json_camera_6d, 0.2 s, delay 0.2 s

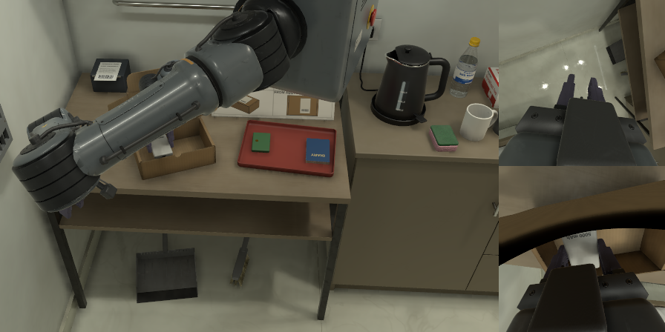R -275 -66 1731, 0 73 69, 94 -24 26, 58. L -408 93 1289, -26 59 76, 52 -58 63, 28. Base. Camera 1202, 2 -73 -68
{"right": {"position": [-0.275, -0.066, 1.731], "rotation": [-0.348, -0.644, 0.681, 0.937, -0.237, 0.255], "gripper": 0.058}, "left": {"position": [-0.408, 0.093, 1.289], "rotation": [-0.813, -0.560, 0.159, 0.521, -0.578, 0.628], "gripper": 0.028}, "base": [0.000, 0.000, 0.000]}

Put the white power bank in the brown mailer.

{"right": {"position": [-0.275, -0.031, 1.764], "rotation": [-0.348, -0.645, 0.680, 0.937, -0.232, 0.260], "gripper": 0.052}, "left": {"position": [-0.408, 0.093, 1.289], "rotation": [-0.813, -0.560, 0.160, 0.521, -0.578, 0.628], "gripper": 0.028}, "base": [0.000, 0.000, 0.000]}
